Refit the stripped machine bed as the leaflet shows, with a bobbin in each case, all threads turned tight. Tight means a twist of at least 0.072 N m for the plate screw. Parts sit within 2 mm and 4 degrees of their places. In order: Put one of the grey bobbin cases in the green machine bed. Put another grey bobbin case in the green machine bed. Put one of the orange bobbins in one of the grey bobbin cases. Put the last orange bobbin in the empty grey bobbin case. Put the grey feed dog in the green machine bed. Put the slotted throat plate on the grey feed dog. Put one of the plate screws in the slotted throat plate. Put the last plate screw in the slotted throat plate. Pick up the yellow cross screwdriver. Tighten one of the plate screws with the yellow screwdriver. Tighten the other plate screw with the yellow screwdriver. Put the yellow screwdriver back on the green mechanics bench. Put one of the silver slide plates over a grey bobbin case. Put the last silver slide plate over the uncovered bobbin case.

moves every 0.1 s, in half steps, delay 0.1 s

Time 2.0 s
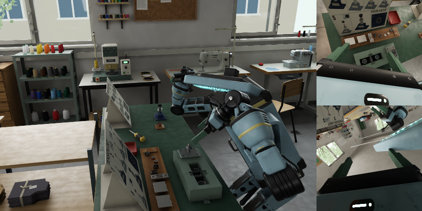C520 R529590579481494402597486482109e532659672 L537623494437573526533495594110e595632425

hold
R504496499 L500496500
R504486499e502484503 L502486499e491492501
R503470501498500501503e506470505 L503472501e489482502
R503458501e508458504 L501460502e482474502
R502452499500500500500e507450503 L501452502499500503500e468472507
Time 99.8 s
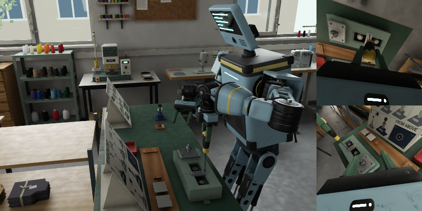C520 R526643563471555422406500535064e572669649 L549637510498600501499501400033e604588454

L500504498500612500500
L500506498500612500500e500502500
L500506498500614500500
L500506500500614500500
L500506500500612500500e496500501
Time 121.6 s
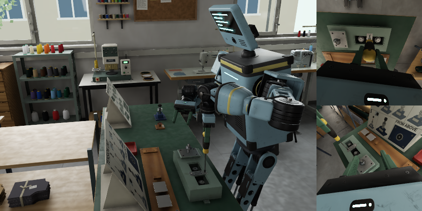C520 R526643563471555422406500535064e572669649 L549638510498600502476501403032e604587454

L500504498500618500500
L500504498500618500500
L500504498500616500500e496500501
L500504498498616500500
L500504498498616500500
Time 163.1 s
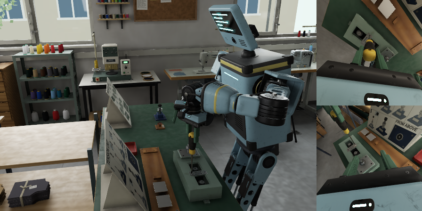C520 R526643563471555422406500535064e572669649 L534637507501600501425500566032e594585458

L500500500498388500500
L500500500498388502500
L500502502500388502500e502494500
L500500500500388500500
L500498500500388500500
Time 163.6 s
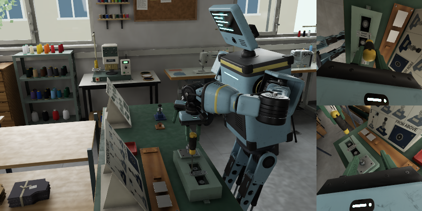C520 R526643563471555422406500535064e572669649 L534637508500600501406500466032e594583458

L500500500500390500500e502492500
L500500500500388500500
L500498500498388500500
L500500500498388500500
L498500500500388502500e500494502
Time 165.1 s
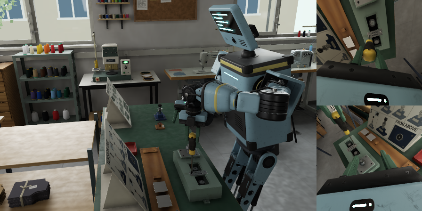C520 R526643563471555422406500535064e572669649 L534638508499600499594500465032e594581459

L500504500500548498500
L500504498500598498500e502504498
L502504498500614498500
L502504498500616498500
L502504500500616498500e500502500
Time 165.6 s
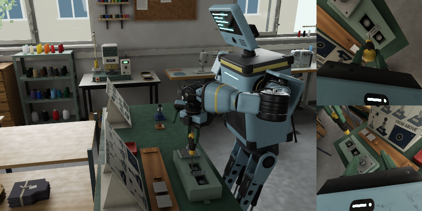C520 R526643563471555422406500535064e572669649 L534638508499600500550501414032e594582459

L502504498500616498500
L502504498500618498500
L500504498498616498500e498504500
L500504500498614498500
L500504498498616498500
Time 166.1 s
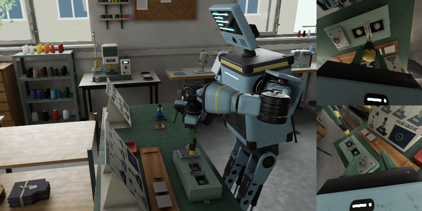C520 R526643563471555422406500535064e572669649 L534638508499600501446501416032e594583459

L502504498500614500500e500500500
L502504498500614500500
L500504498500616498500
L500504498498616498500
L500504498500614500500e498502502
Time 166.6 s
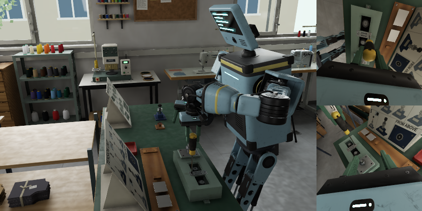C520 R526643563471555422406500535064e572669649 L534638508500600501400500509032e594585458

L500504498500616500500
L500504498500614500500
L500504500500614500500
L500504500500614498500e496500501
L500504498500616498500
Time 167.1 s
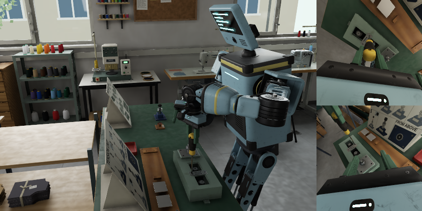C520 R526643563471555422406500535064e572669649 L534638508501600501462500593032e593585459

L500504498500616500500
L502504498500608500500
L500498498500566500500e498498502
L500494498500514498500
L500492500498456500500
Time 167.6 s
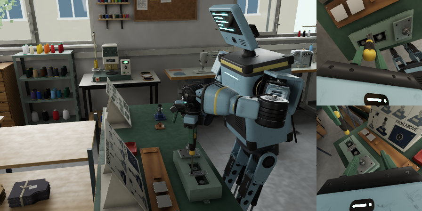C520 R526643563471555422406500535064e572669649 L534638507500600500544500590032e594586458

L500494502498412500500
L500498502500394500500e500492502
L500500500500388500500
L500500500498388502500
L500502500498388500500e500496500
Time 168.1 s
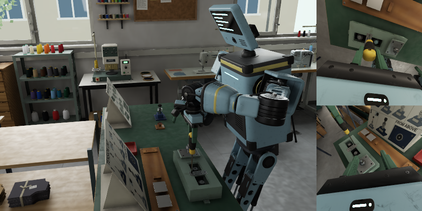C520 R526643563471555422406500535064e572669649 L534637508501600501459500591032e594585459

L500500500500388500500
L500498500500390502500
L500500500498388502500e502492500
L500500500498388500500
L500498500500388500500
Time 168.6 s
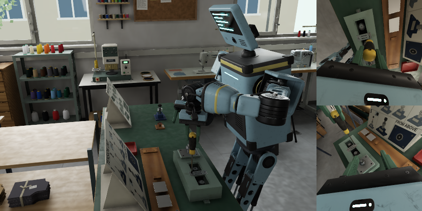C520 R526643563471555422406500535064e572669649 L534637507500600500400500508032e594583459

L500500500500388500500e502494500
L500500500500388500500
L498500500500388502500
L500502500498388500500e500494500
L500500500498388500500
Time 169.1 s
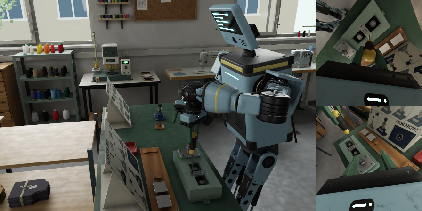C520 R526643563471555422406500535064e572669649 L534637507499600501445500416032e594582459

L498498500500388502500
L500498500500390502500e502494500
L500500500500388500500
L500500500500388500500
L500500500500388500500e500492502
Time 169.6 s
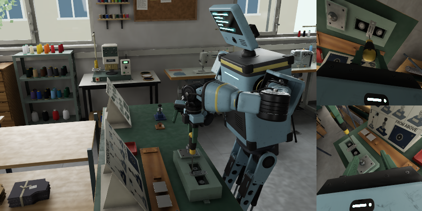C520 R526643563471555422406500535064e572669649 L534637507499600500547500412032e594581459

L500498500498394502500
L500500500498422502500
L500504500500454500500
L500506500500480500500
L500508500500494500500
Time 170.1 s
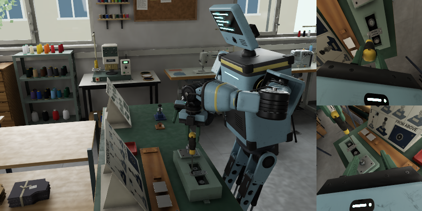C520 R526643563471555422406500535064e572669649 L534637507500600499593500464032e594580459

hold
L500504498
hold
hold
L500504500500544500500
L502504500500588498500e500500498
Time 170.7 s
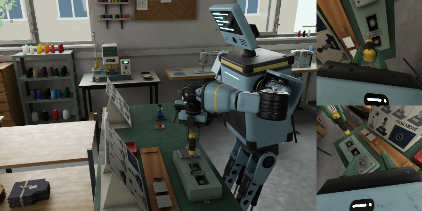C520 R526643563471555422406500535064e572669649 L534638508499600500588501453032e594581459

L502504500500604498500
L502504500500606498500
L502504498500606498500e500506500
L502504498500606498500
L502504498500604498500
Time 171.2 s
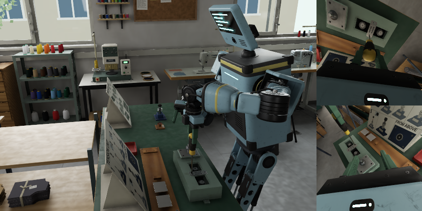C520 R526643563471555422406500535064e572669649 L534638508498600501510501401032e595582459

L502504498498604498500e498500502
L502504498498604498500
L500504500498606498500
L500504498500604498500
L500504498500604498500e498502500
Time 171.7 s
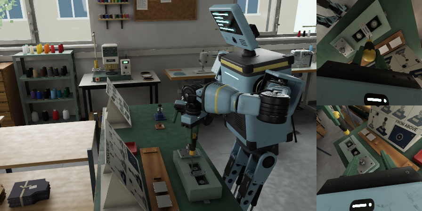C520 R526643563471555422406500535064e572669649 L534638508500600501423501437032e594583459

L502504498500604500500
L502504500498602500500
L500504500498588500500
L500504498500574498500e498498502
L500504498500568498500
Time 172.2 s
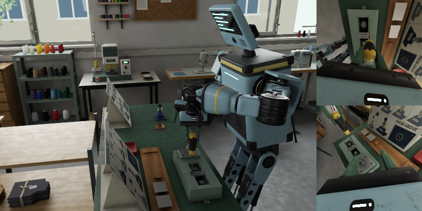C520 R526643563471555422406500535064e572669649 L534638508500600501402500517032e594584458

L502504498500568500500
L500504498500568500500
L500504500498564500500
L500504500498540500500
hold
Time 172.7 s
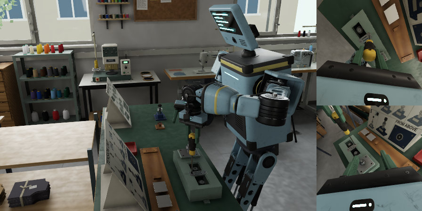C520 R526643563471555422406500535064e572669649 L534638508500600501424500565032e594585459

hold
L496484514500498500500
L489468531500490500500e473474518
L477464561500488500500
L472480581500486500500
